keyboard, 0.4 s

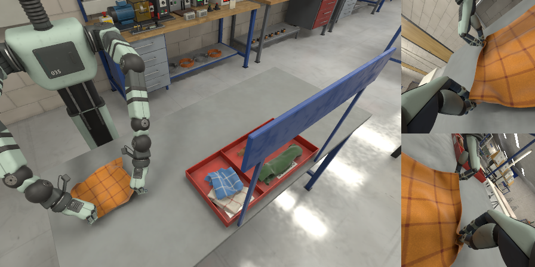R -402 743 300, 2 100 -2, 99 -2 -17, 0, tips 11 35 104, 18 43 106, 2 40 105, -11 38 102. L -251 744 405, 1 100 -2, 13 2 99, 0, tips 11 -37 104, 18 -39 104, 3 -37 105, -11 -38 102. Base. Camera 770, -1 72 69, 100 1 0

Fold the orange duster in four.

R> a8 f1 s19 k2 e3 l1 L> a8 f1 s19 k2 q3 l1
